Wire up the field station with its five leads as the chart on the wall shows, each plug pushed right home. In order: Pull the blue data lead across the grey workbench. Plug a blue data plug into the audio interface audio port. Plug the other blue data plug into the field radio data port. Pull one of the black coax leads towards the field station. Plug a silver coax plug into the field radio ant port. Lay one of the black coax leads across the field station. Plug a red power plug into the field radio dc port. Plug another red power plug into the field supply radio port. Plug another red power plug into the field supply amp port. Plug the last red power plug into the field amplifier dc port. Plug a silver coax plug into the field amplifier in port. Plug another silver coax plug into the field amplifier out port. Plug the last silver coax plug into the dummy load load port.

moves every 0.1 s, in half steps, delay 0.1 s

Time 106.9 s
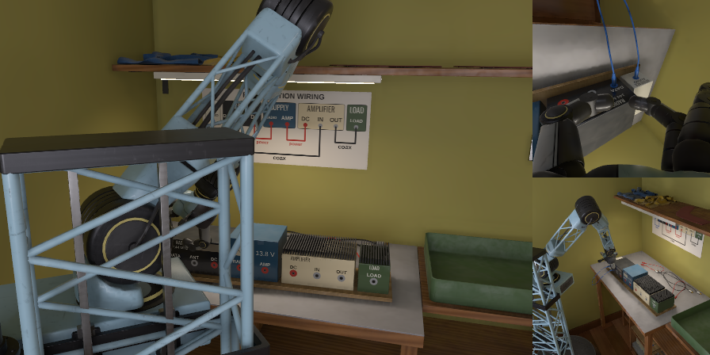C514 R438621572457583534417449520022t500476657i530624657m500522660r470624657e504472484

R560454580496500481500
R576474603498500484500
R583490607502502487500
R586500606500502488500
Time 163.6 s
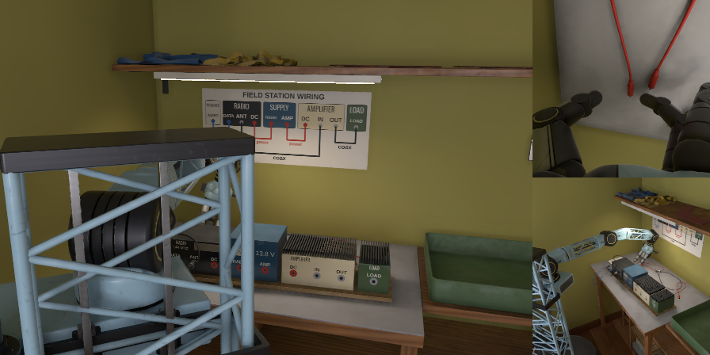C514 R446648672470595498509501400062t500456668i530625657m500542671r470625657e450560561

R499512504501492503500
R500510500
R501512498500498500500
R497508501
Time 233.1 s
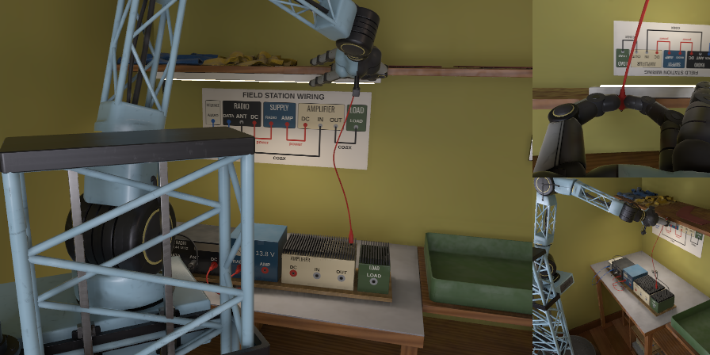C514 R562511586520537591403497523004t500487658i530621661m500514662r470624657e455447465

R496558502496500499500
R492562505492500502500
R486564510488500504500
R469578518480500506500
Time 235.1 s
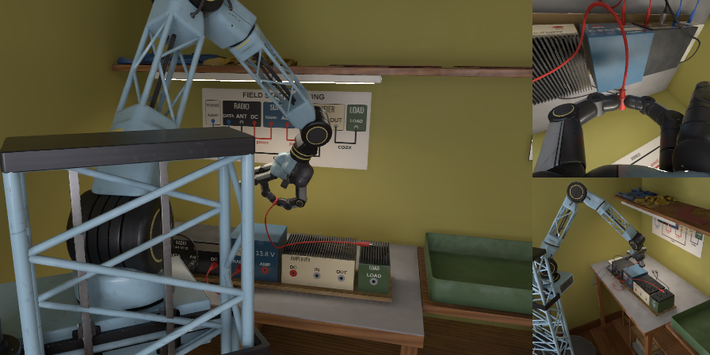C514 R505601582463585538414454520004t500487658i530621661m500514662r470624657e458466506

R468560395494492527500
R473572403498494525500
R475590421500496522500e566546534
R485610454502498518500
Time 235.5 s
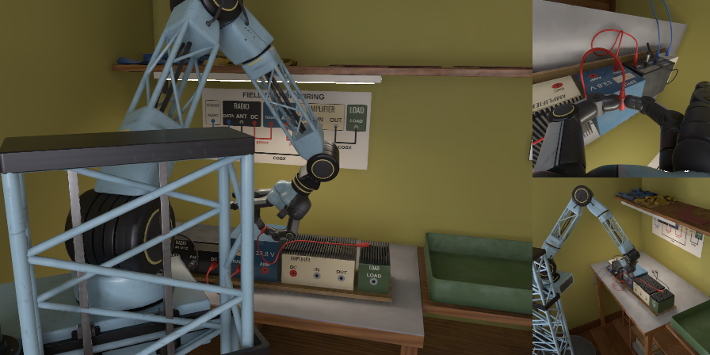C514 R497616561446577533423439518004t500487658i530621661m500514662r470624657e467470510

R493618481505502515500
R496606495505502510500
R497584498506502506500
R499556497502502504500
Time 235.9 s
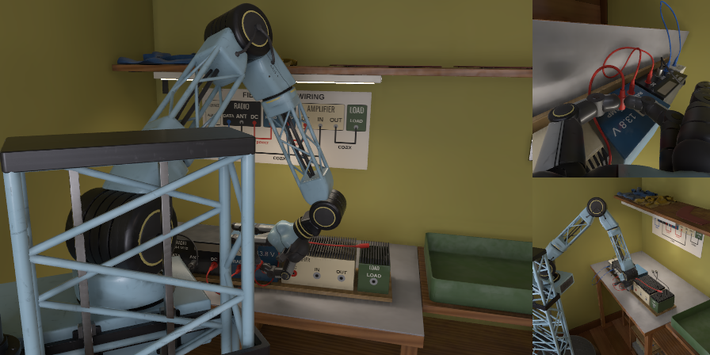C514 R495639558439570536430431516004t500487658i530621661m500514662r470624657e482487522

R498534499502502501500
R500514500
R498504499500502500500
hold
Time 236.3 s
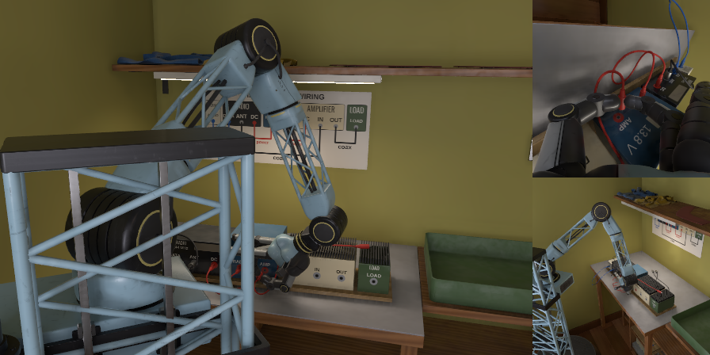C514 R494646557438569538431429516004t500487658i530621661m500514662r470624657e487494526

R500500500
hold
R503498502498498499500
R508498505497496501500
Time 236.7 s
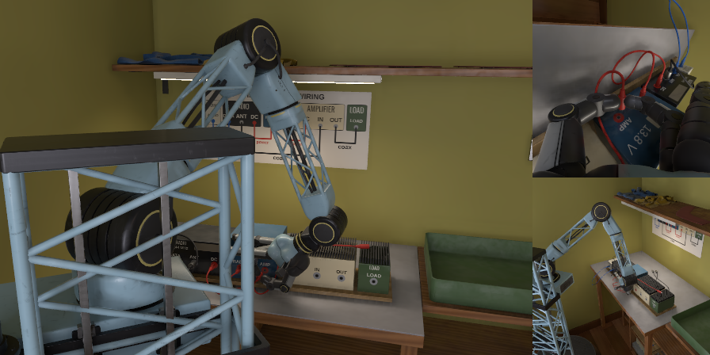C514 R495646558438569537431430516004t500487658i530621661m500514662r470624657e487494526

R510498507496496502500
R510498507494496501500
R509498508494496501500
R507498507497496501500
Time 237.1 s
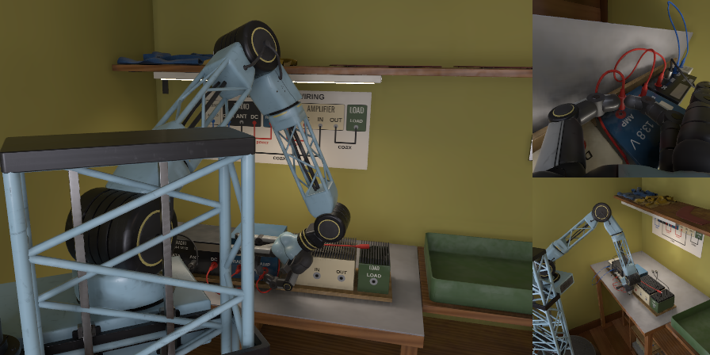C514 R496645559436570533431429516004t500487658i530621661m500514662r470624657e487495527

R506498506
R500500507
R497502508
R498502506
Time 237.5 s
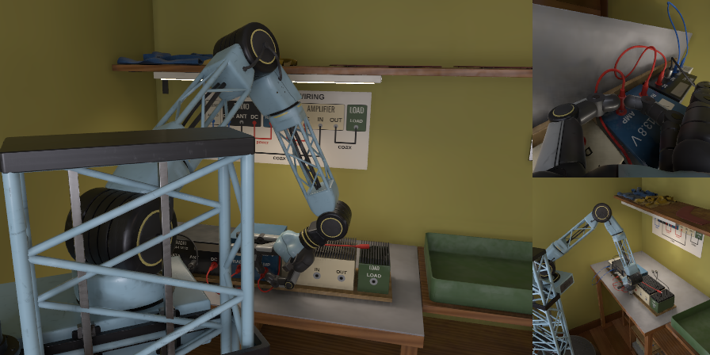C514 R497645560436570531431429516004t500487658i530621661m500514662r470625657e487496528

R499502504r500503497
R498502506r500506494
R498502506r500506494
R498502506
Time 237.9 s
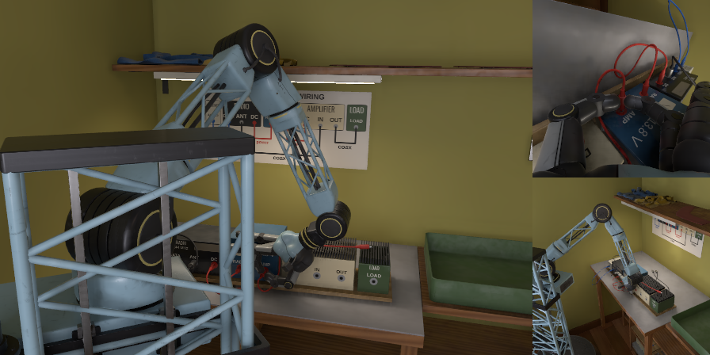C514 R497646561436570532431429516004t500487658i530621661m500514662r470628654e486496528

R500500507r500500499
R500500500r500496504
hold
hold
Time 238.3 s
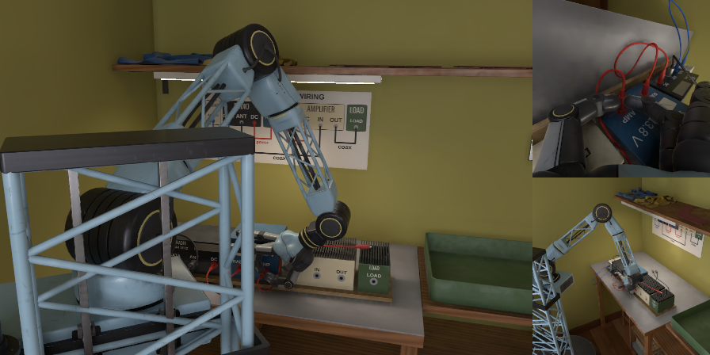C514 R497646562436570532431429516004t500487658i530621661m500514662r470628653e486497528

hold
hold
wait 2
R501498506497500501500
R502498511
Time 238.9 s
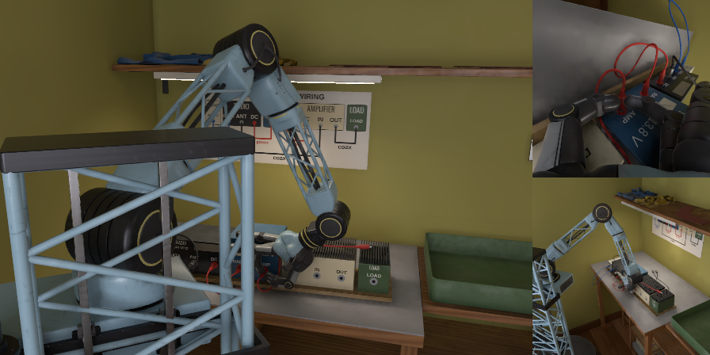C514 R497646562436570532431429516004t500487658i530621661m500514662r470627655e486496528

R503498517497500501500
R503498517
R503498517
R505498515500502500500
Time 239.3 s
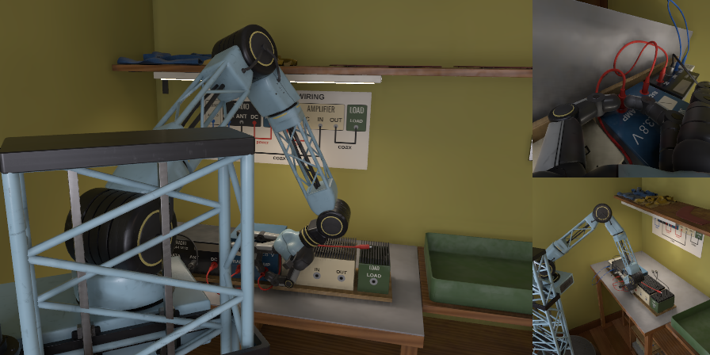C514 R497646563435570530431429517004t500487658i530621661m500514662r470627655e486497529

hold
R502498508
Rr500499501
R502500511
Rr500498501
